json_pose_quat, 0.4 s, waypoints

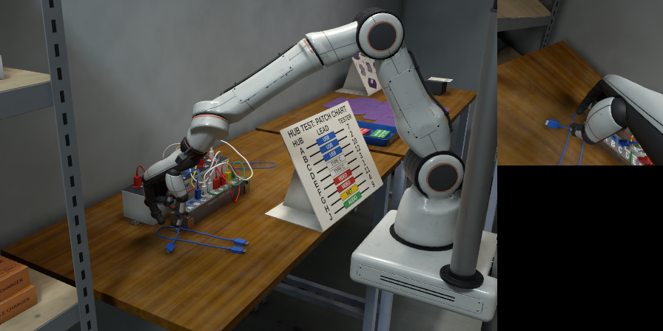R 616 322 945, -6 -3 -100, 99 11 -6, 11, tips 21 43 177, 22 89 178, 9 62 106, -14 57 94, -30 56 85. Base. Camera -199 1270 1560, 49 -80 -36, -85 -52 1
{"arm": {"position": [0.616, 0.322, 0.945], "rotation": [0.013, -0.666, -0.745, 0.029], "gripper": 0.011, "thumb": [0.021, 0.043, 0.177], "index": [0.022, 0.089, 0.178], "middle": [0.009, 0.062, 0.106], "ring": [-0.014, 0.057, 0.094], "little": [-0.030, 0.056, 0.085]}, "base": [0.000, 0.000, 0.000]}

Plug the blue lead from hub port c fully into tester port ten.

{"arm": {"position": [0.601, 0.352, 0.905], "rotation": [0.012, -0.678, -0.735, 0.014], "middle": [0.008, 0.062, 0.106], "ring": [-0.014, 0.058, 0.093], "little": [-0.030, 0.056, 0.084]}}
